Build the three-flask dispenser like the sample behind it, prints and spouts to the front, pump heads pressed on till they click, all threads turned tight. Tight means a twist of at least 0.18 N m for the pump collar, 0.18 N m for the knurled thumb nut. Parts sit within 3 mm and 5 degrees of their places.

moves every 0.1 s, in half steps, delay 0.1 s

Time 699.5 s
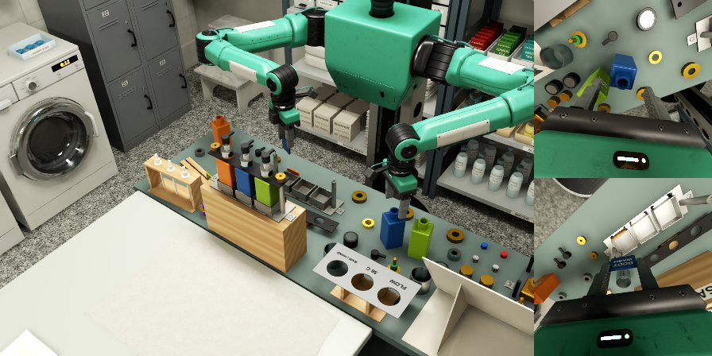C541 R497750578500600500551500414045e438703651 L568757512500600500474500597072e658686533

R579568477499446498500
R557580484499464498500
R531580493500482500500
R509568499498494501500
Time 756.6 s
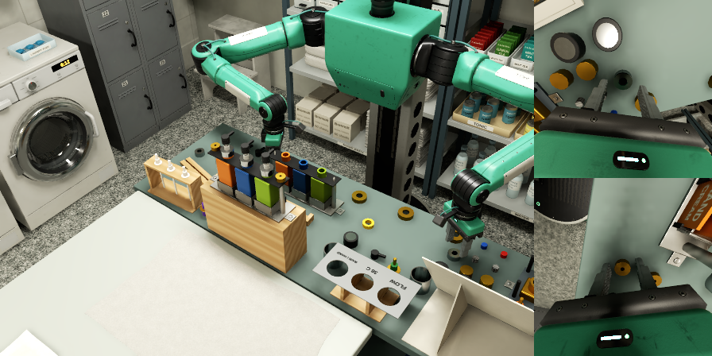C541 R485792609500600500485500401042e427727681 L608783497500600500464500593052e686709546

hold
R500498503
hold
hold
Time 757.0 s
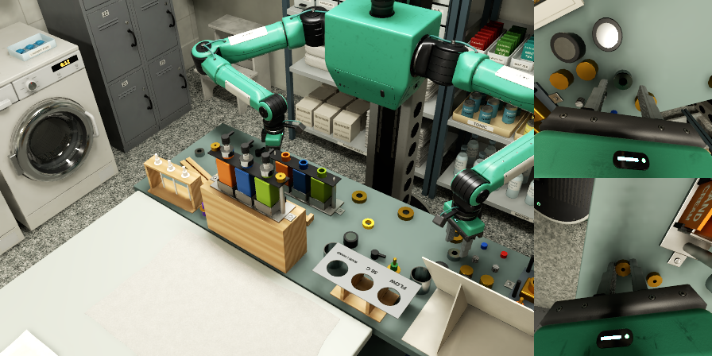C541 R486792609500600500485500401023e427727681 L608783497500600500464500593052e686709546

R500498503500500500494
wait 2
R501486502
R501470502
R500444503
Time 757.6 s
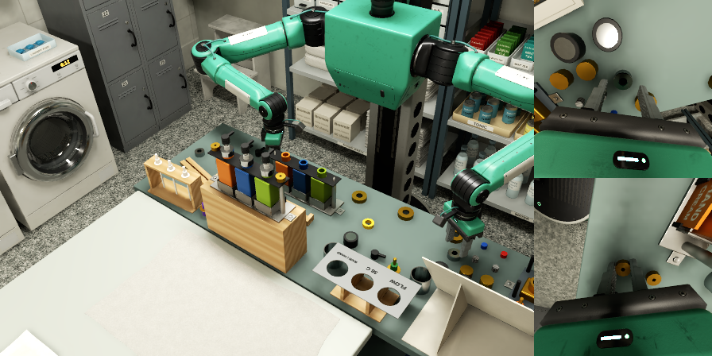C541 R486789609500600500485500401023e427726681 L608783497500600500464500593052e686709546

R500420500
R507400493500494500500
R518390477500486500500
R536404453500470500500
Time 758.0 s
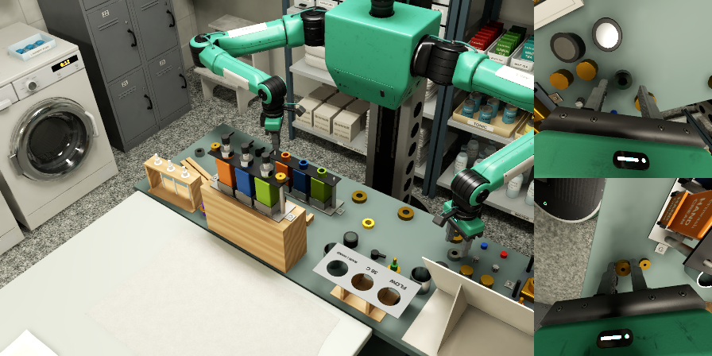C541 R487772608500600500488500401023e427720680 L608783497500600500464500593052e686709546

R553426429500452500500e529458405 Le495498496
R562448418500436500500
R564462417498426501500
R560470422497424500500
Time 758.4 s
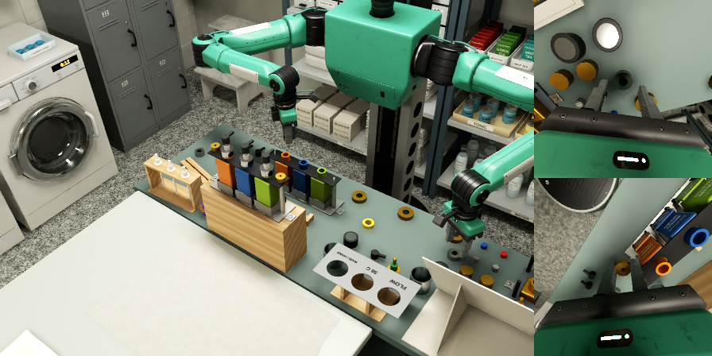C541 R498758592500600501526501404023e432711662 L608783496500600500464500593052e686709546

R555472428497424500500
R553472429497424500500
R555472428498422501500
R557472424498422501500
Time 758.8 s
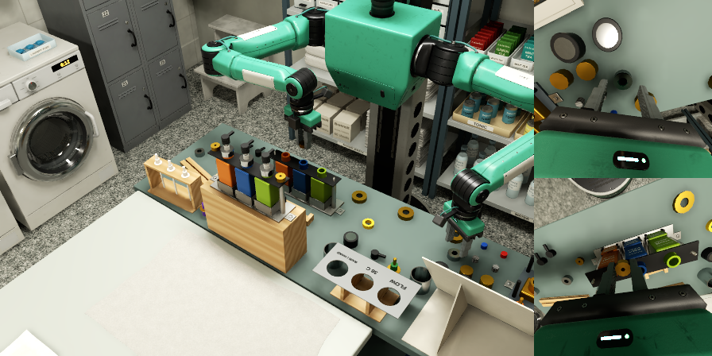C541 R510752576501600500574500433023e443708643 L608783497500600500464500593052e686709546

R558474423499424498500
R560482422499428498500
R557494424497436500500
R548508435498452501500
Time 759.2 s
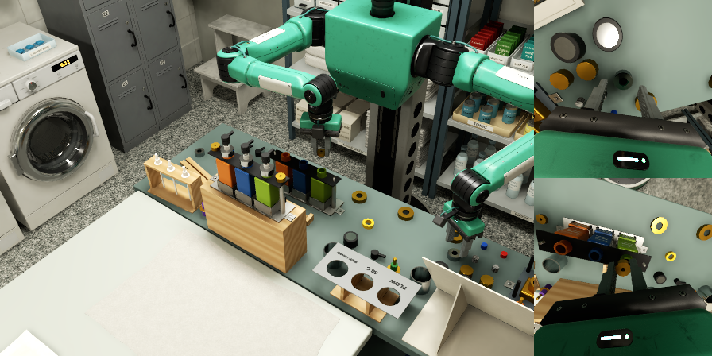C541 R523748558501600501598499481023e457706627 L608783497500600500464500593052e686709546

R535518452498468501500
R521522474497482500500
R508518490
R502510499
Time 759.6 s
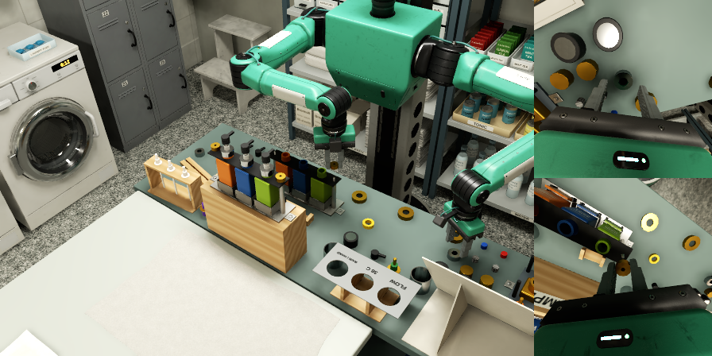C541 R529753549501600501600499503023e468708618 L608783497500600500464500593052e686709546

hold
hold
hold
R500500503
R498504504
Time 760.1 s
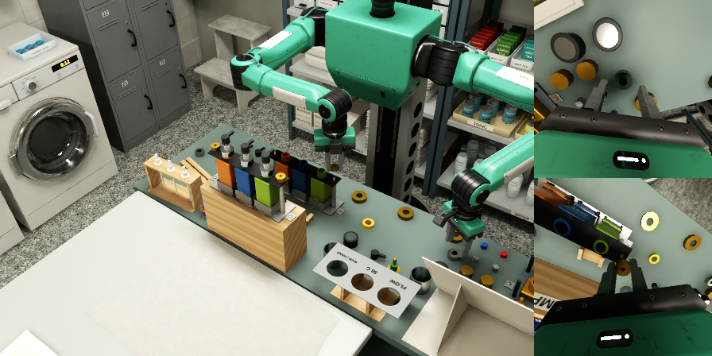C541 R530753548501600500600499502023e468708618 L608783497500600500464500593052e686709546

R498508504
R499510506
R499510506
R498508504
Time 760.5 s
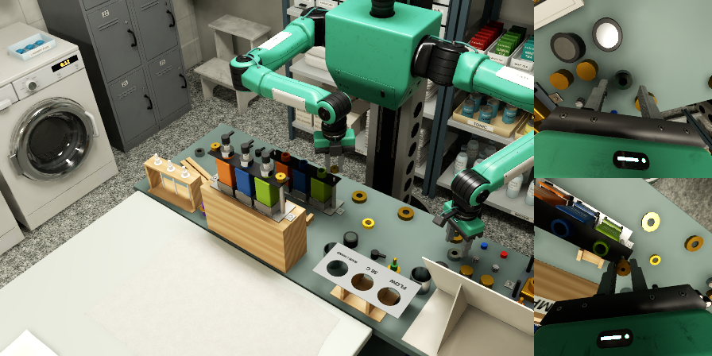C541 R529756549501600500600499502023e467709618 L608783497500600500464500593052e686709546

R500508503
R500510503
R500510503
R500510503
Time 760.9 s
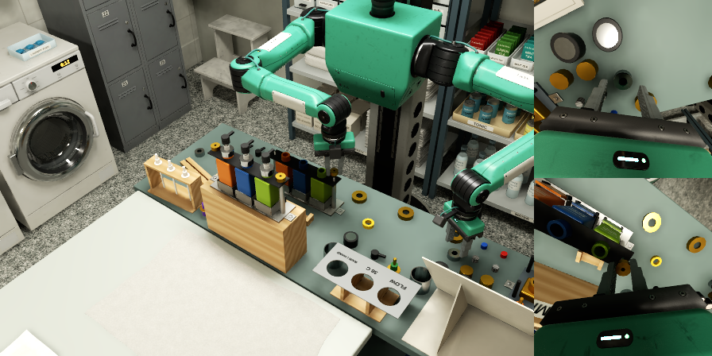C541 R529758549501600501600499502023e467710618 L608783497500600500464500593052e686709546

R500508503
R501508504
R501510504
R500510503
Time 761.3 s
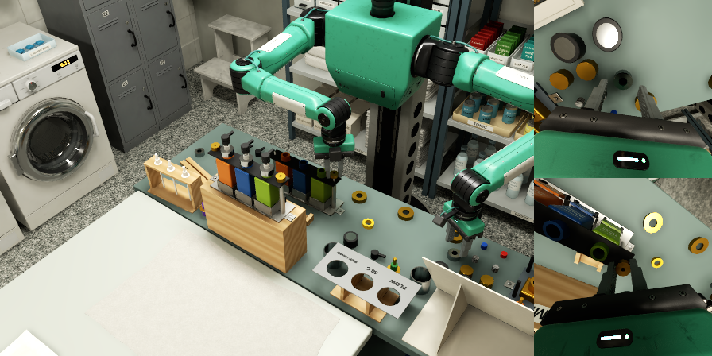C541 R529760549501600500600499502023e467711618 L608783497500600500464500593052e686709546

R500508503
R500506503
hold
hold
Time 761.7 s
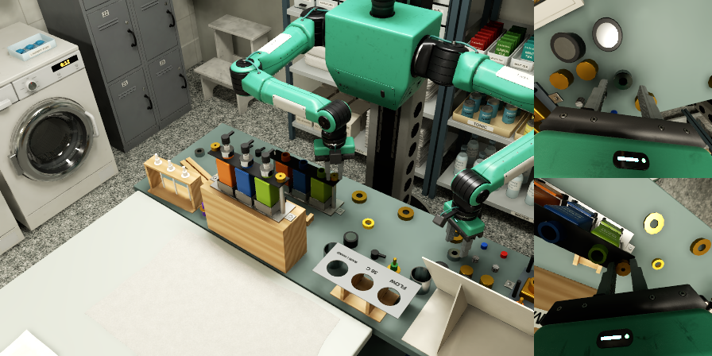C541 R529762549501600501600499502023e467713618 L608783497499600500464500593052e686709546

R500500503500542500500
R500500503500586500500
R500500503500606500500
R500500503500608500500
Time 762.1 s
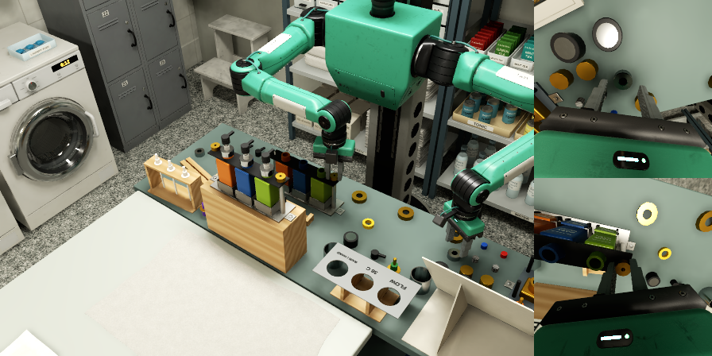C541 R529762549500600500589500455023e467712618 L608783497500600500464500593052e686709546

R500500503502610499500
R497500502502608499500
R497500502500608500500
R497500502500608500500
